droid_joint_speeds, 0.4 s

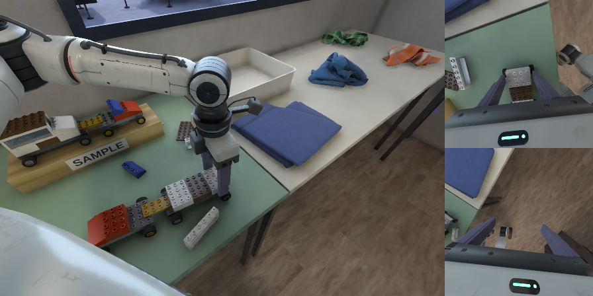R joints 132 37 -116 69 -60 104 -149, 510 -290 308, 0 0 -100, -4 -100 0, 128. L joints 97 44 -100 116 93 -83 33, 399 165 51, 0 0 -100, -63 -78 0, 76. Torso joints 273. Base. Head 24 46. Camera 143 32 462, 63 28 -73, 40 -92 0

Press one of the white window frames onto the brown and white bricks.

[0.00, 0.00, 0.00, 0.01, 0.00, -0.01, 0.00, 0.00, 0.20, 0.01, 0.12, 0.02, 0.24, -0.17, -0.11, 0.10, 0.004, 0.000, 0.000, 0.000, 0.00, 0.00]
